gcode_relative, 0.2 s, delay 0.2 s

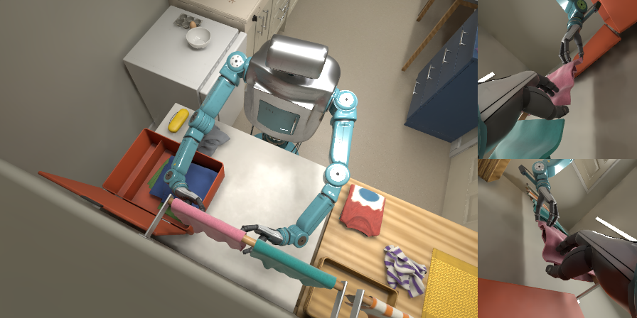R 762 -109 296, 91 36 21, -41 79 46, 44, tips 20 36 124, 21 94 125, 4 94 125. L 761 116 305, 91 -35 21, 41 79 -46, 43, tips 19 -36 125, 21 -94 125, 4 -94 125. Base. Camera 863 126 1278, -38 -17 -91, -43 90 2

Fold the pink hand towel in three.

T1 G91 G1 X-0.1 Y6.2 Z3.2 A0.5 B-0.6 C0.8 S43.3
T2 G91 G1 X-0.4 Y-5.9 Z3.5 A0.4 B-0.6 C-0.8 S42.9
